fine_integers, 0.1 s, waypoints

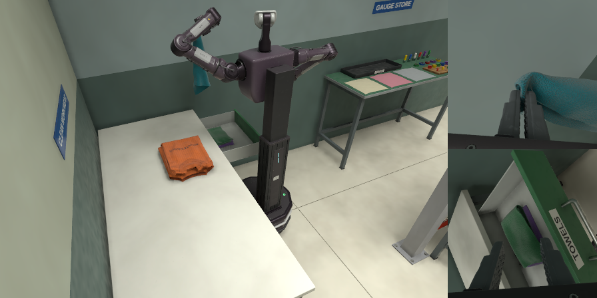R 329 -193 948, 45 59 -67, -41 -53 -74, 40. L 535 203 1472, 94 2 -35, -32 -35 -88, 5. Base. Camera -1261 952 1921, 71 -36 -60, -47 -88 -3
32944,-19316,94788,-22074,7481,-3300,3955,53452,20283,147195,-17733,12067,-12162,463,0,0,0

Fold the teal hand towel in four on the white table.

32946,-19229,94776,-22146,7425,-3327,3955,53351,18862,147073,-17587,12278,-12219,324,-4,-31,-4
